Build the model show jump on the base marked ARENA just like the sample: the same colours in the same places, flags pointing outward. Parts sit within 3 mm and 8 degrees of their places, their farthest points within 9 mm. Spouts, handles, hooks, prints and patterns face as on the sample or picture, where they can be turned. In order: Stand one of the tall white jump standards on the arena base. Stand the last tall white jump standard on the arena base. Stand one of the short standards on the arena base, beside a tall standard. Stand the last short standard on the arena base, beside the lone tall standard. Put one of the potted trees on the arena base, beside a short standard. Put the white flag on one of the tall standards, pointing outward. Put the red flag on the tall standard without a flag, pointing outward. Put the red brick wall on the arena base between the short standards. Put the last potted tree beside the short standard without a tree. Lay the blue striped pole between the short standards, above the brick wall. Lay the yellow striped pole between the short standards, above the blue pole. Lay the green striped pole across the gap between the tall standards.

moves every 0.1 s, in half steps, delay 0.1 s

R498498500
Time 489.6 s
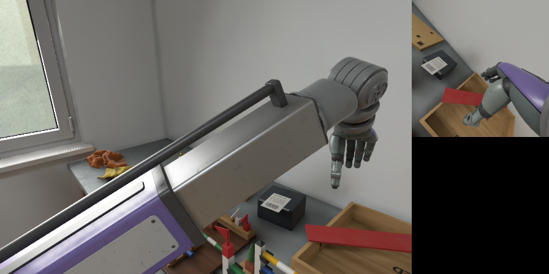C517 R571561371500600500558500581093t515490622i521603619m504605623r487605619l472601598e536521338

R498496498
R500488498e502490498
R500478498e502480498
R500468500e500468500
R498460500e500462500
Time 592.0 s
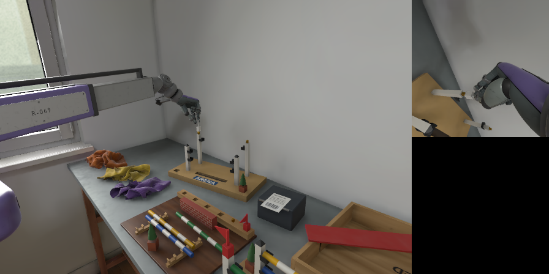C517 R483568527540587473556500583000t515541622i523554621m506554622r492529566l483531559e439523493

R500504498
R500504498
R500504498
R500502496
hold
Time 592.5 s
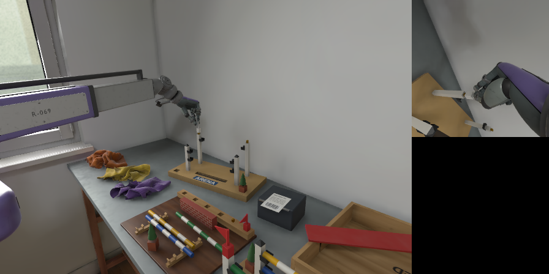C517 R483570527540587473556500583000t515541621i524554621m506554622r492529566l483531559e439524494

hold
hold
hold
R502502496506500508500
R504504496513500517500
R506504494515500519500
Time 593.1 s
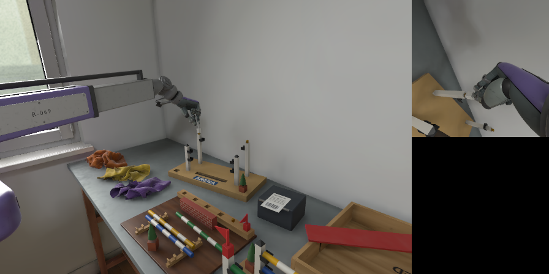C517 R483570527539588474556500583000t515541621i524554621m506554622r492529566l483531559e439524493

R506506494513500517500
R504508496511500515500
R502508498509500512500
hold
R502504496502500502500
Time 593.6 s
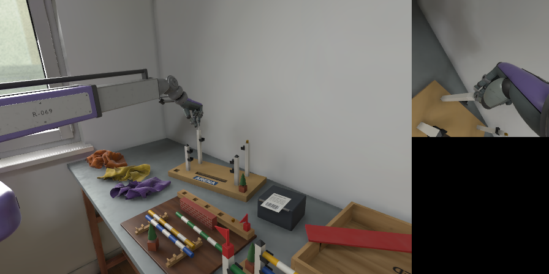C517 R484572527526595484556499583000t515541621i524555621m506553622r492529566l483531559e446523489

hold
hold
Rt502507498m500498500
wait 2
R498502498
Rt501505498r500500498
Rt500502500i500499500m500499500r500500499l500500501
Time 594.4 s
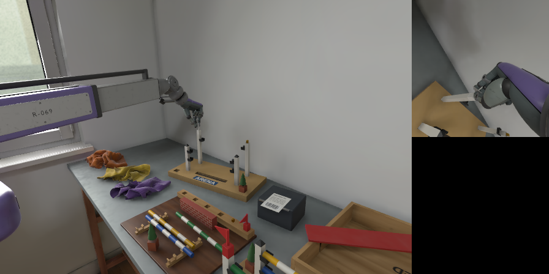C517 R484572527525596485556499583000t515541621i524555621m506554623r492529566l483531559e446524488

R500502496t500499500i500501500m500501500r499500500l499500500
Rr499500500l501500500
Rt500499500m500501500r500500499l501500500
Rt500499500i500501501m500501500r501500500l501500500
Rt500497500i500503501m500504500
Rt500493500i500506501m500506500r500500503l500500503
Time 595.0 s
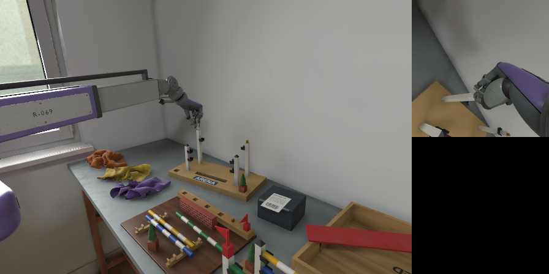C517 R483572527525596484556499583002t515539622i524556622m506555623r492529566l483531558e445524488

Rt500495500r499500505l500499505
Rr499500505l500501509
Rr500500505l500501506
Rm500501500r500501503l500501504
R500494498t501499500r500501503l500501502
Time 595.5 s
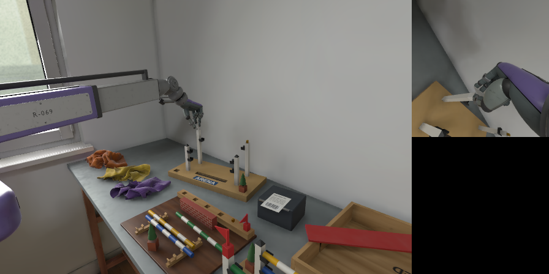C517 R483573527525596484556499583013t514534622i524562623m506561623r492529573l482531565e445524488

R500480498l500501502
R500462498r500501502l500501502
R500450496r500501502l500501502
R500450496l500501502
R502464496
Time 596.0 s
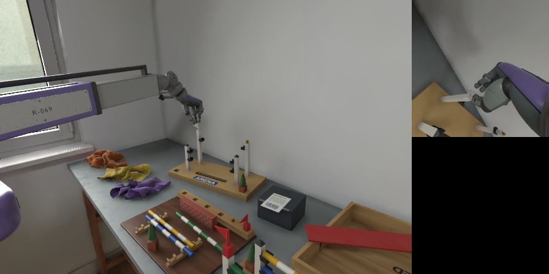C517 R483566527525596484556499583014t515533622i524562623m506562623r492530577l482532568e445518488

R502482498r500501501l500500502
R500492498
hold
hold
hold
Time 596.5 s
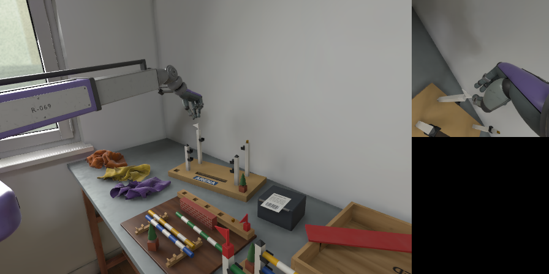C517 R483561527525596484556499583014t515533622i524562623m506562623r492532579l482532570e446514488

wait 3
R513496477500506500500
R528496456498514500500
R542496434496524500500
R550498419496528500500
R555498407496532500500
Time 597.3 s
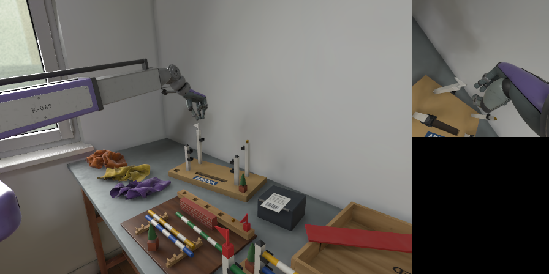C517 R490561517522595480566500575014t515533622i524562623m506562623r492532579l482532570e448514484

R555498403494534500500
R553498401494534500500
R551498401494534500500
R548498399494536498500
R546498397494536498500
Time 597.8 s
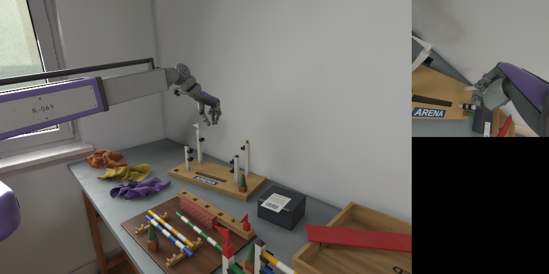C517 R503561491514594470586504552014t515533622i524562623m506562623r492532579l482532570e458514470

R544498395492536500500
R542500395492536500500
R538504398494536500500
R534508396494536500500
R532512394494536498500
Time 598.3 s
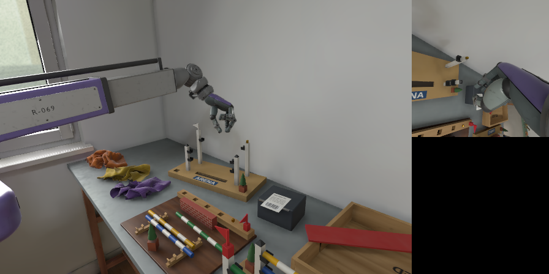C517 R514562464503593463598505521014t515533622i524562623m506562623r492532579l482532570e468514457

R532516394492538498500
R528524396492538500500
R524530398492536500500
R520536399494538500500
R517540403494538500500
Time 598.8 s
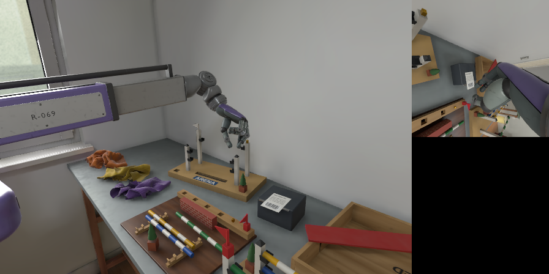C517 R521568437490591459599506487014t515533622i524562623m506562623r492532579l482532570e478520443

R515546407494538500500
R511550409492538498500
R507556413492538500500
R503560418494538500500
R502564424494536500500
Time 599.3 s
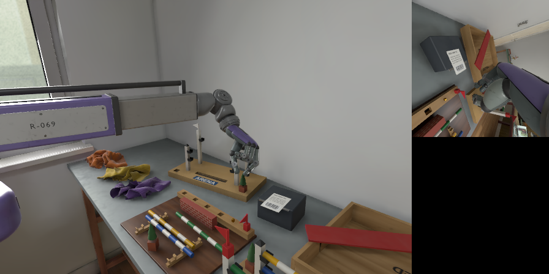C517 R523582413475588461588504453014t515533622i524562623m506562623r492532579l482532570e487532430

R498564430494536500500
R497558440494532500500
R496544456496524500500
R497526474498514500500
R497512488498506500500
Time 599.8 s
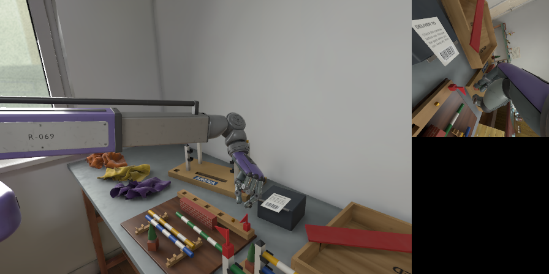C517 R523597397464587466572502431014t515533622i524562623m506562623r492532579l482532570e496546421

hold
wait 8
R498500500
hold
hold
hold
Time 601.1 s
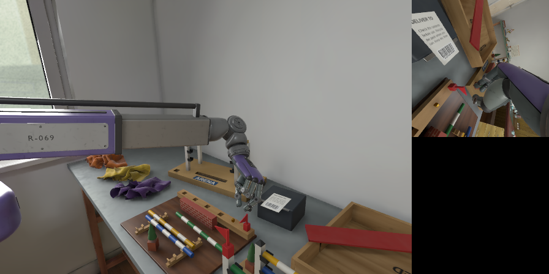C517 R522598397464587465571501430014t515533622i524562623m506562623r492532579l482532570e496548420

R500512500
R500526500
R500534500
R500536500
R500532500
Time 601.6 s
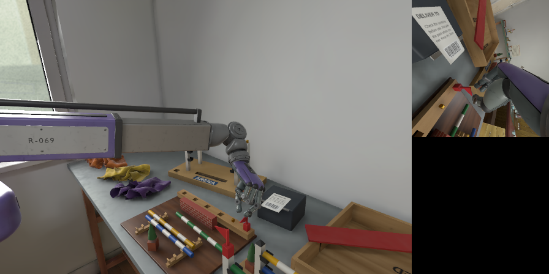C517 R522603397464587465571501430014t515533622i524562623m506562623r492532579l482532570e496552420

R498528500t500501500i500498499m500499500
R498518498t500505500i500495499m500495500
R500508498i500496499
Ri500499500m500495500
Rt500504500m500495500
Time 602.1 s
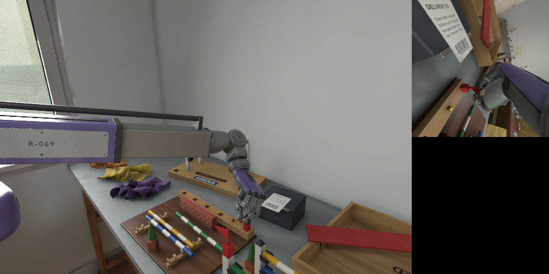C517 R523609397464587465571501430006t515537622i524558622m506558623r492532579l482532570e497558420

R498498500t500504500m500495500
Ri500497499m500495500
Rt499500500i500495499m500499500
Rt500499500
Ri500501500
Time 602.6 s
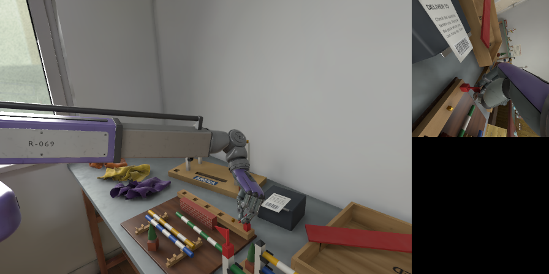C517 R522609397464587465571501430001t515539622i524556621m506553623r492532579l482532570e497558420

Ri500499500
Rt500501500i500498500
Rt500506498i499496499m500497499r500499498l501500499
R500496498t501509497i499496499m500495498r500499496l501499496
R500480498l502499496
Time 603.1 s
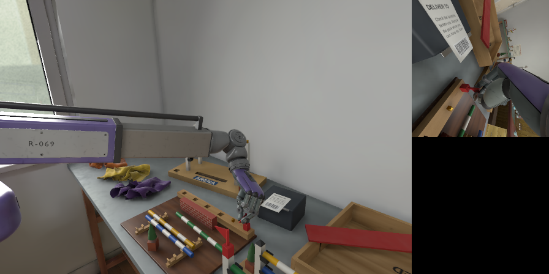C517 R522609397464587465571501430000t515539622i524554621m506553623r492531578l482532570e497558420

R498464498i499497499r500499496l501499496
R498458500r500499496l501499496
R498462500r500499496l501499496
R500476500r500499496l501500496
Rr500499496l501500497
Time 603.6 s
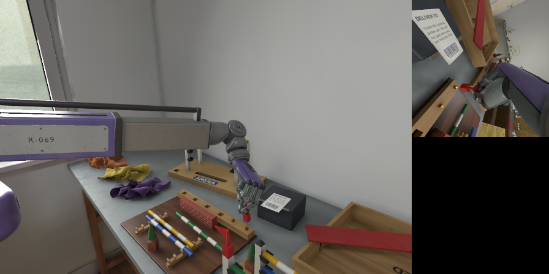C517 R522601397464587465571501430000t515540622i524554621m506553623r492530572l483530563e496551420

hold
R498498498r500499496l500500498
R500496500500498500500
R506482508500492500500
R515466515500484500500r500500497
R522450527500474500500
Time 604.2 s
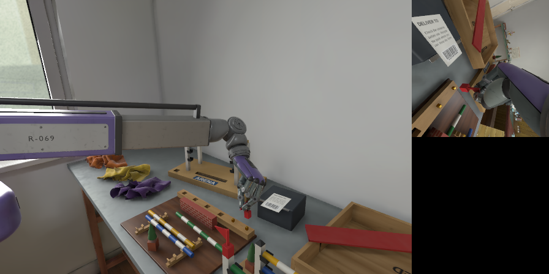C517 R524598398465587464574501432000t515540622i524554621m506553623r492528567l483531559e496549421

R528436536500466500500
R531434544502462502500
R531434550502462502500
R529440552500462502500
R527444555500462502500
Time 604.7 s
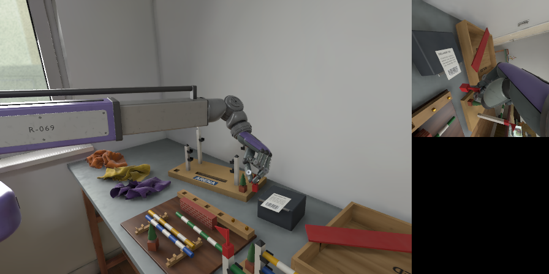C517 R532582409477586455591503459000t515540622i524554621m506553623r492529566l483531559e495536427

R525448559500462502500
R523454561502462500500
R522458567502460500500
R518466567502460502500
R516472569502462502500
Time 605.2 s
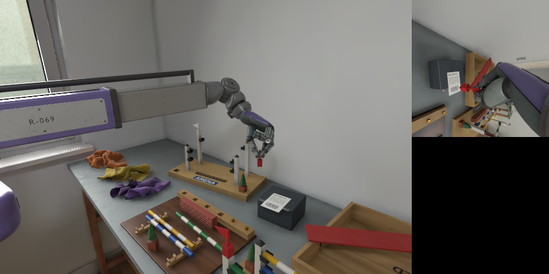C517 R539570426492586450600505493000t515540622i524554621m506553623r492529566l483531559e494524435

R514478571502462502500
R510484574500462502500
R508490574500460500500
R506494576502460500500
R502496576502462502500
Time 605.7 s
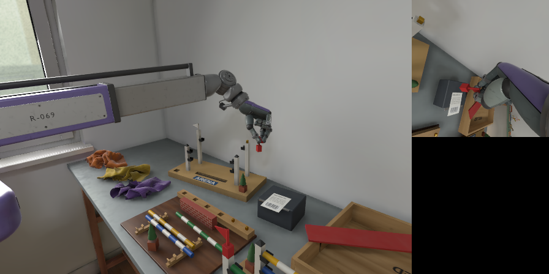C517 R543566446509586450596507529000t515540622i524554621m506553623r492529566l483531559e493520444

R500498576502462502500
R496498576502462502500
R494498578502462502500
R492498577502462502500
R488500577502460502500
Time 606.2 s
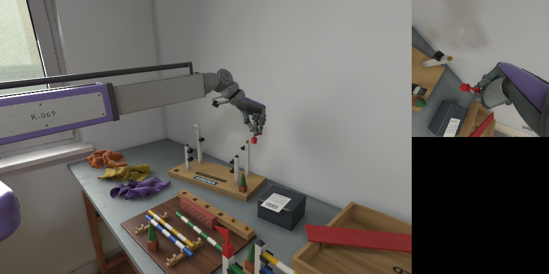C517 R544565467524586456580509560000t515540622i524554621m506553623r492529566l483531559e492519453

R484500575502462502500
R485498563502468502500
R487498549502476502500
R492498529502484502500
R495498512502492502500
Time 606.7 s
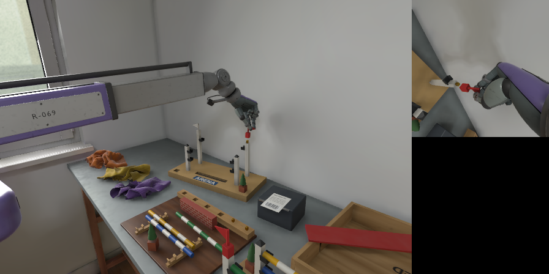C517 R541566484534587464560509580000t515540622i524554621m506553623r492529566l483531559e491518461

hold
hold
hold
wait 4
R498502498500498496500
R496504498499496490500
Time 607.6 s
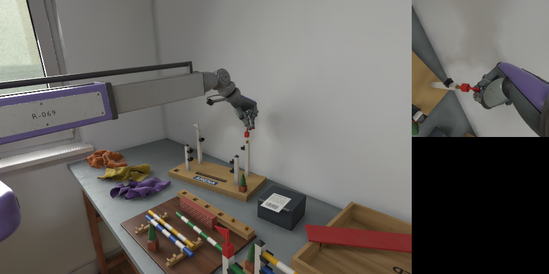C517 R541566485534587466558509581000t515540622i524554621m506553623r492529566l483531559e491518461

R496504498499496488500
R496504498499496490500
hold
hold
hold
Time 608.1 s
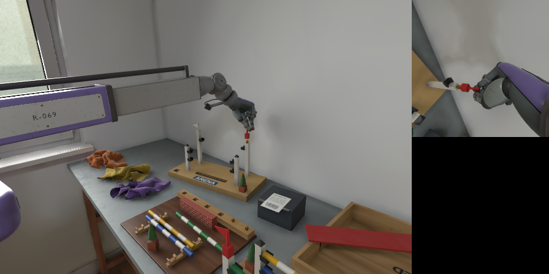C517 R541567485542584466556505583000t515540622i524554621m506553623r492529566l483531559e488522461

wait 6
Rt500508497i500498499m499495498r499501498
R500498496
hold
hold
hold
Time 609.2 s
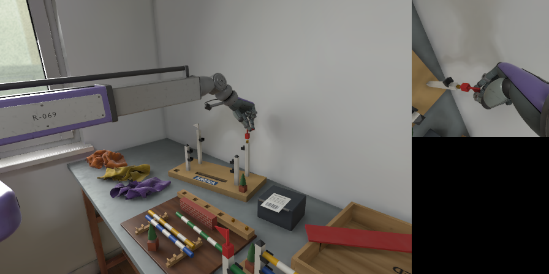C517 R541567485542584466556505583000t515540622i524554621m506552623r492529566l483531558e488522461

R498500498
R498504496
R500506496498500498500
R500506496
R500506498500500500500
R498504498
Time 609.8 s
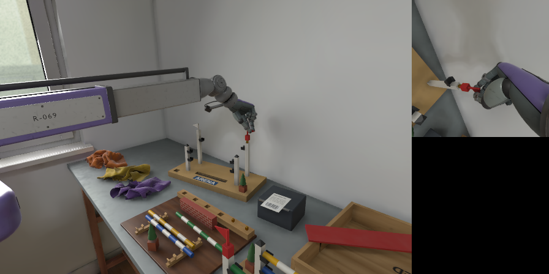C517 R541569485542584466556506583000t515540622i524554621m506552623r492529566l483531558e488523461

hold
hold
R500498498
hold
hold
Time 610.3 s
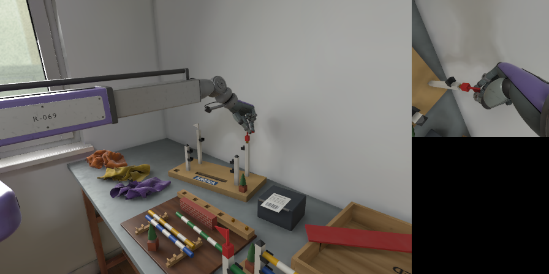C517 R541569485542584466556506583000t515540622i524554621m506552623r492529566l483531558e488524461

hold
R498502498493500490500
R496506500487500483500
R494508502487500481500
R494510502487500483500
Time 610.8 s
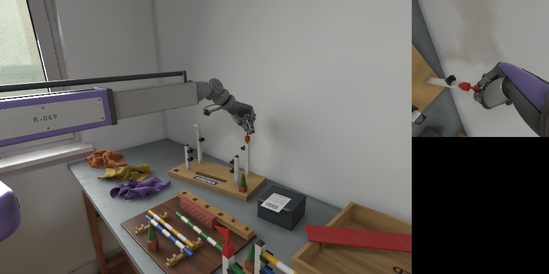C517 R541570485548578461556506582000t515540622i524554621m506552623r492529566l483531558e485526462

R496512498489500485500
R498510498493500488500
R500506498496500494500
hold
hold
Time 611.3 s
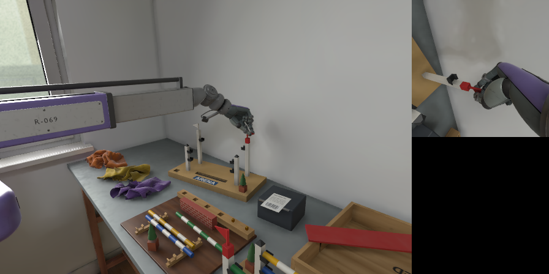C517 R540572485556570456557506582000t515540622i524554621m506553623r492529566l483531558e481531465

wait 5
R500500500t501506498i500499500m500496498
Rt500502499m500499499r500500499
Rt500499500i500501500m500501500r500501500l500501500
Rr499500500l499500500
Rt500499500i500501500m500501500r500500499l500499500
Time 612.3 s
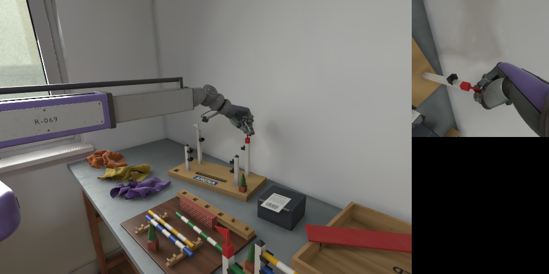C517 R540572485556570456557507582000t514539622i524554621m506553623r492529566l483531558e481531466

Rt500499500i500502500m500501500r500499500l501500500
Rt500497500i501503500m500503500l501500500
Ri501503500m500503500
Rt501496500i500506501m500505500r500500503l500500504
Ri499507502m500506500r500500505l500499506
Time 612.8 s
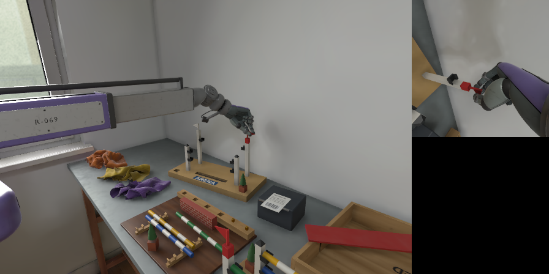C517 R540572486556570456557507582006t514536622i525557621m506556623r492529567l482531558e481532466

R500494498i499506502r499502509l500501508
R500480498t500499500i499504501l500501505
R498462498l500501504
R498450498r500501503
R500448498i500499500l500501502
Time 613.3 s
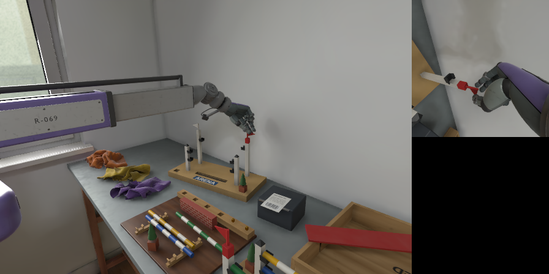C517 R540569486556570456557507582015t515533622i524565623m506562623r491530576l482531566e481528466

R500464498i500498500l500501502
R500480498i500497500l500501503
Rl500501503
hold
hold
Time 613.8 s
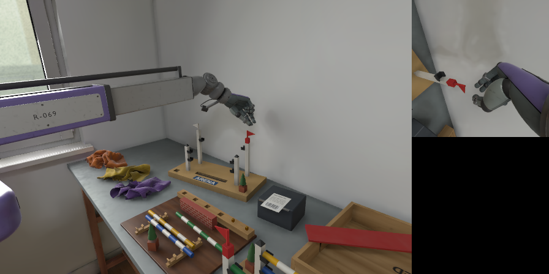C517 R541561486556570456557507582014t515533622i523563623m506562623r491531578l482532569e481522466

hold
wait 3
R501496474504502502500
R503496446508504506500
R505496418511504511500
R506496399513504513500
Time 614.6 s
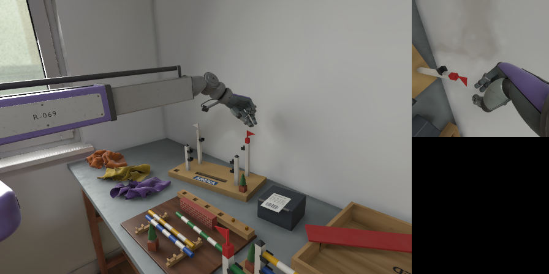C517 R541561479553573457558505581014t515533622i523562623m506562623r491531578l482532570e482521461

R506494388515506515500
R506494386515506515500
R508496387515506515500
R506496393515506515500
R503496416511506511500
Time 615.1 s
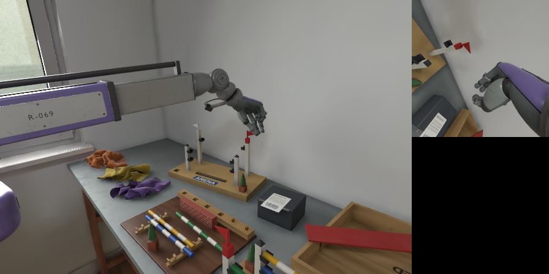C517 R542561450540585466561502579014t515533622i523562623m506562623r491531578l482532570e486517433

R503496442506504508500
R500498470
R499498488500502502500
hold
hold
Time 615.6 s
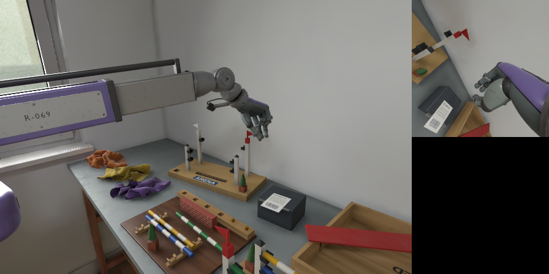C517 R542561440535588469563502577014t515533622i523562623m506562623r491531578l482532570e488516420

hold
hold
R500498500
hold
R498498500
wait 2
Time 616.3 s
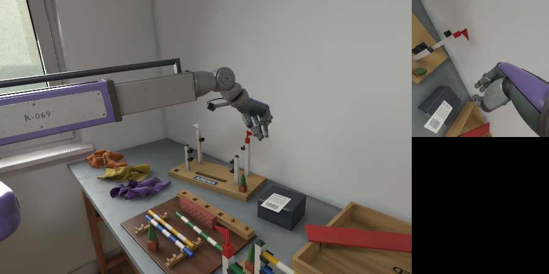C517 R542561440535588469564502577014t515533622i523562623m506562623r491531578l482532570e488516420

hold
B500503500
B501511500
B502522500
B503533500
B504543501
